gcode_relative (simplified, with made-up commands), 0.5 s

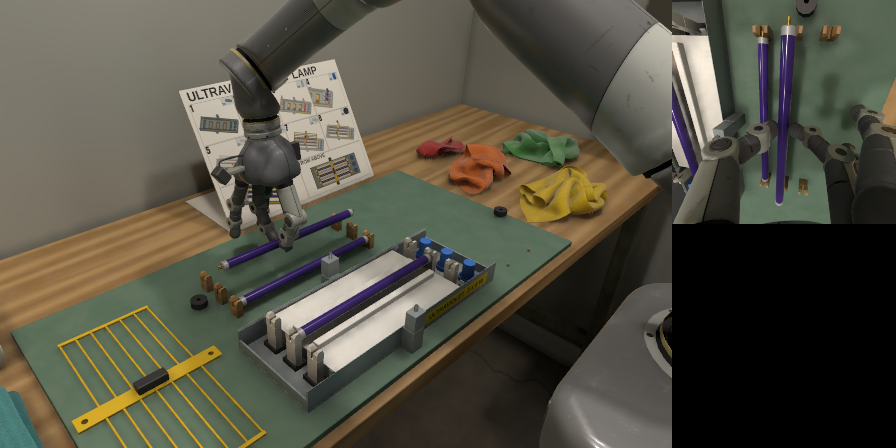R 687 -1 89, -16 1 -99, 99 -5 -16, 10, tips 0 -18 176, 30 95 176, 0 15 178, -30 95 176. Base. Camera 82 494 565, 60 -63 -50, -72 -69 1

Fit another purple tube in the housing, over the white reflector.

G91 G1 X-76.2 Y4.8 Z38.3 A0.0 B-0.2 C0.0 S0.0
